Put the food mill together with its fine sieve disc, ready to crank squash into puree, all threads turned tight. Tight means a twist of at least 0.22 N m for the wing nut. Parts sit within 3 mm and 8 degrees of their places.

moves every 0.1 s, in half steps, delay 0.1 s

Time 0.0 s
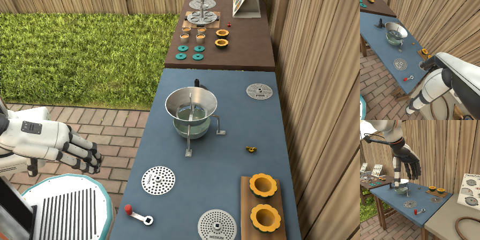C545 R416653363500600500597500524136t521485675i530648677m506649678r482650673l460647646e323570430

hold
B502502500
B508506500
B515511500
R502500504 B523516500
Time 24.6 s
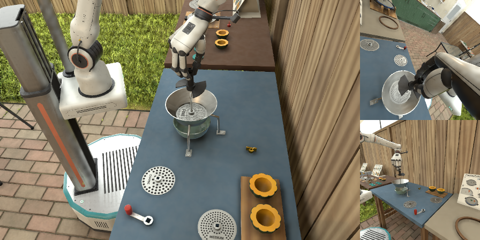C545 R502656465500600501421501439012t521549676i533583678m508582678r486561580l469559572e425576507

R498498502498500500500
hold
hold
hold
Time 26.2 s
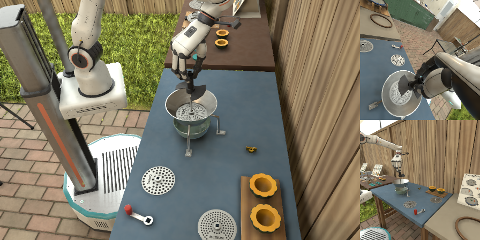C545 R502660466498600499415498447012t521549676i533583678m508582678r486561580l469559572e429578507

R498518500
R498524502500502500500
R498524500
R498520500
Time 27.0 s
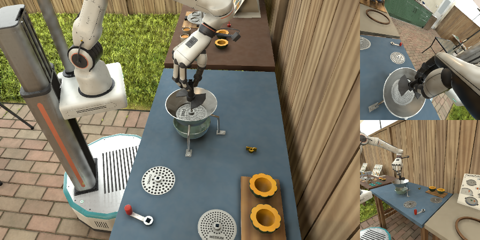C545 R502671466498600499413497450012t521549676i533583678m508582678r486561580l469559572e432580506

R498558500
R498554500
R498538500
R498526500
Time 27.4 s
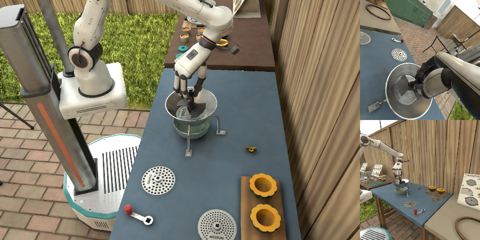C545 R502683466497600499413497450012t521549676i533583678m508582678r486561580l469559572e435582505

R498518500
R498516500t504521493i498487495m500491496
R498514500t504516495i498489496m500493497
R498514500
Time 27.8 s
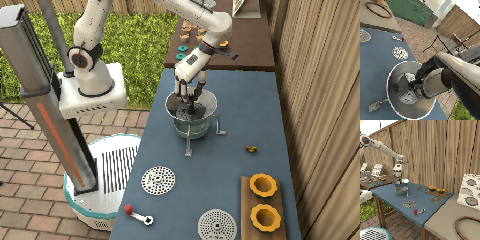C545 R502688466498600499413497450012t521549676i534583678m508582678r486561580l469559572e437583505

R498508500
Rt503517495
Rt503518494
Rt503517495
Rt502513496i498492497m500495498
Rt501504499i499497499m500498499
Rt500499500i500501500m500501500
Rt500499500i500501500m500501500
Rt500498500i500502500m500502500
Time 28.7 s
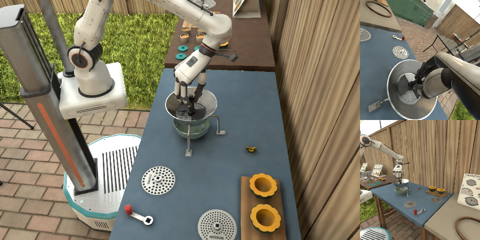C545 R502689466498600499413497450015t521547676i533584678m508583678r486561580l469559572e437583505

Rt500498500i500502500m500502500
Rt501494500i500505500m500508500r500499502l500499502
Rt501492500i500510500m500513500r500496504l500500504
Ri500508500r500498508l501497507
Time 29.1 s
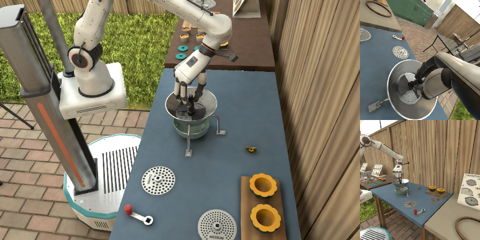C545 R502689466498600499413497450021t521544676i534587678m508586678r486560580l469559573e437583505

Ri500504500m500505500r500499506l502496506
Rt500499500m501500500r500500504l501498506
Rr500500503l501499504
R498496500m500499500r500500503
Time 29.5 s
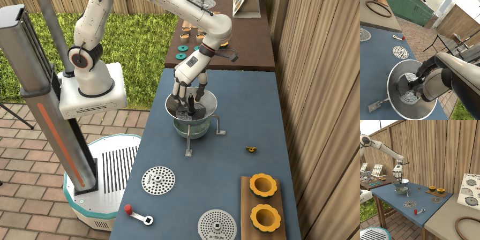C545 R502689466498600499413497450036t522538676i534595678m509596678r486558588l470555581e437583505

R498478500r500500503l500500502
R498456500r500500503
R496430496502500498500r500500503l500500501
R490416488502500498500
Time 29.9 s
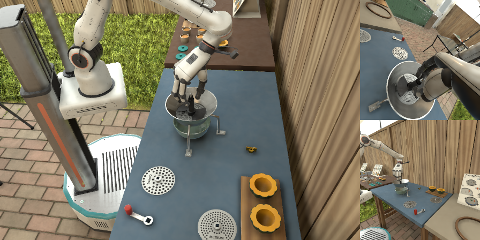C545 R502685466498600499413498450036t522538676i534595678m509595678r486557592l469556584e436582505

R477416466502500498500
R463430447502500498500t500502500i500498500m500498500
R453462427t500505499i500497499m500497499r500500499
R444498415t500501500i500498500m500498500r500499500
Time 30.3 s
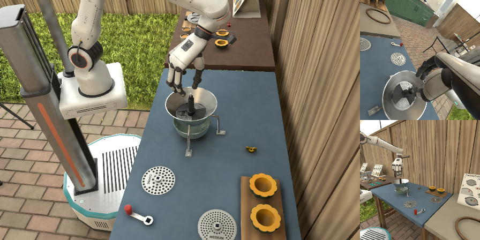C545 R498668459500600501413501450035t522538676i534594678m509595678r486557594l469555584e427578504

R444524413t500505499i500497499m500498499r500500499l501500499
R444534415t501511497i499495499m500495498r500500496l501501497
R444538415t499500500i500500501m500499500r500500501l501500500
R444538415t499495501i500503501m500502501
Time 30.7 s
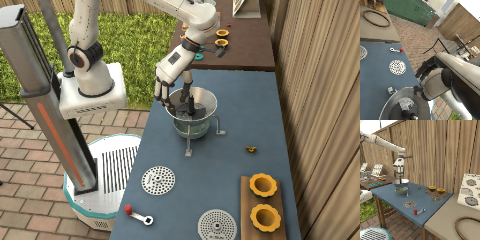C545 R487671441500600502414501450025t522545675i533590677m509591677r486557592l470556583e423576500

R444538415
R444540417t500497501l500500501
R444540417
R444538417
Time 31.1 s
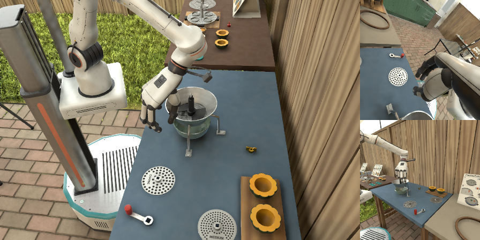C545 R476679422500600502413501450031t521540676i533593678m509593678r486557594l470555584e421577494

R444538415
R446540417
R446540417
R444540417
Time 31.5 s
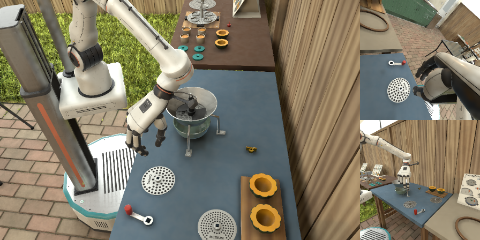C545 R465688403500600502413501450032t521540676i533593678m509593678r486557594l470555585e422580486

R444540417
R446542419
R450552423
R455560429
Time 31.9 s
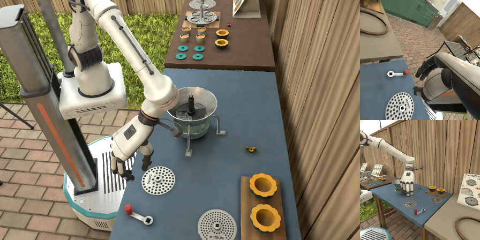C545 R454697385500600502413501450032t521540676i533593678m509593678r486557594l470555585e422584475

R461564443
R469562455
R479550468
R486534480
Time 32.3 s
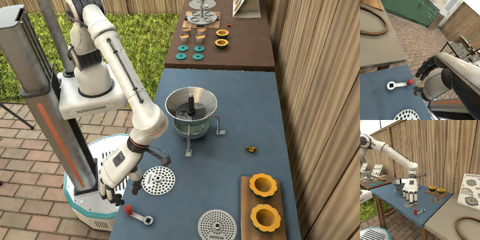C545 R446710371500600502413501450032t521540676i533593678m509593678r486557594l470555585e423592465

R494516492
hold
R500500502
hold
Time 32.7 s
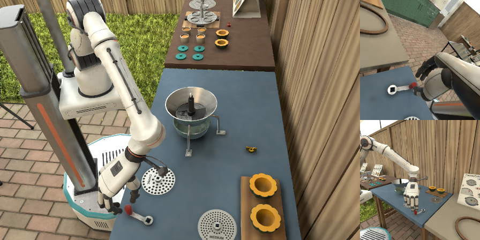C545 R444715368500600501413500450032t521540676i533593678m509593678r486557594l470555585e424594462

hold
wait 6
R500498504
hold
hold
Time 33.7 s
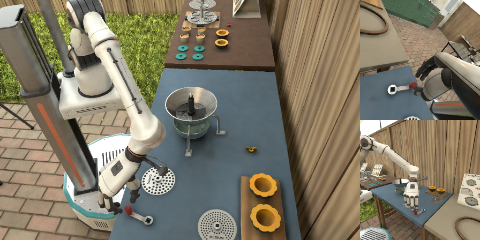C545 R444715368500600500413500450032t521540676i533593678m509593678r486557594l470555585e424594462

hold
R502514502
R504530504
R502538504
R500536502t500503500i500497500m500498500
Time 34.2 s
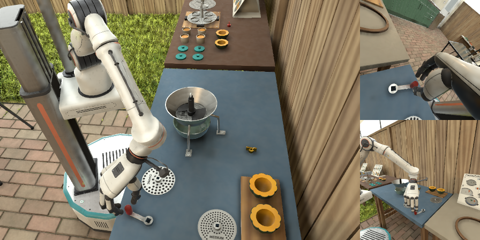C545 R445718369500600501413500450032t521540676i533593678m509593678r486557594l470555585e425595461

R500530502t500505500i500495500m500496500
R500520502t500505500i500495500m500496500
R500510502t500504500i500495500m500496500
Rt500504500i500495500m500496500
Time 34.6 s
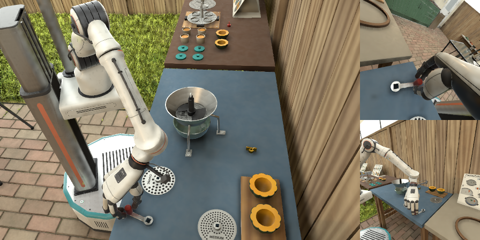C545 R445725369500600501413500450023t521544676i533589678m509590678r486557594l470555585e426598458

Rt500504500i500495500m500496500
Rt500499500i500499500m500496500
Rm500496500
Rt501506498i500496498m500499499r500500499
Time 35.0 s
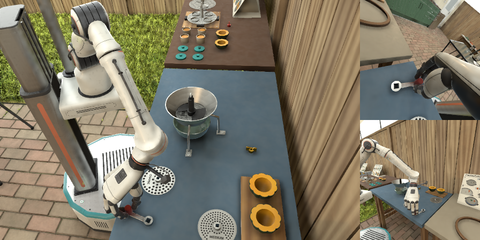C545 R445726369500600501413500450018t521546677i534585679m509585678r486557594l470555585e427598458

Rt502519495i499490497m500495497r500500496l500501497
Rt502520494m500495497l501500496
Rt502520494i498490497m500492497r500500496l501501496
Rt502520493i497488496m500491496r500500496l501501496
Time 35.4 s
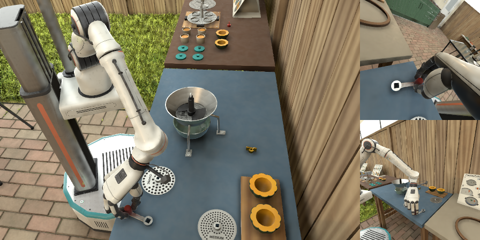C545 R445726369500600501413500450014t521549676i534584678m509584677r486557591l470556582e427598458

Rt502520494r500500496
Rr500500496l500501497
R500494502m499491496r499501496l500501497
R500478502498498500500
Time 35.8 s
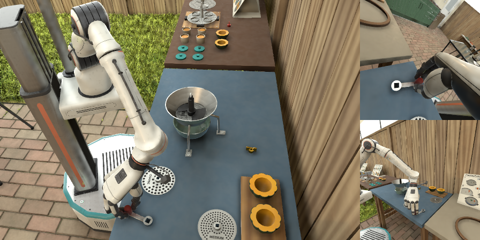C545 R445726369500600500413500450014t521549676i534584678m509584677r486557586l470557578e427598458

R500460506498496500500r500501496l500501497
R506442522500494500500
R515430538500492500500r500501497l500501497
R525430560500492500500t503523492i498487495m500490495r499502498
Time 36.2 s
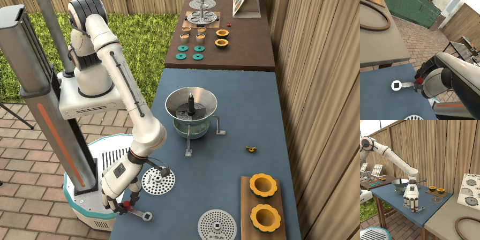C545 R445718370500600500415500448013t521549676i534584678m508584677r486558582l469559574e425594463

R530438575502490500500t503526491i497485495m500488495
R534446581502490500500t503529489i497484494m500487494r499502499
R534448583502492500500r500502499
R534446583502492500500
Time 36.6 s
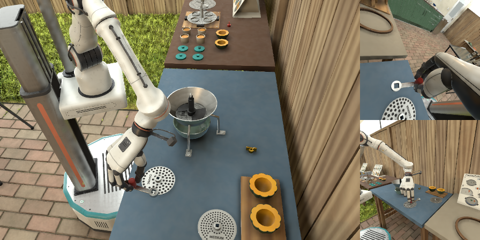C545 R451704385500600499419500442013t521549676i534583678m509584677r486560580l469559572e421583476

R534446583502490500500
R534446583502490500500
R534446583502492500500
R534448583504492500500
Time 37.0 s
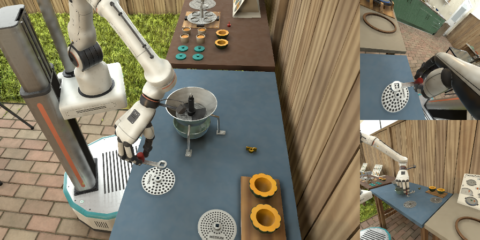C545 R458693403500600499423499436013t521550676i534583678m509584677r486561579l469559572e416576490

R536446583504490500500
R534446581502490500500
R534446581502492500500
R534448583504492500500
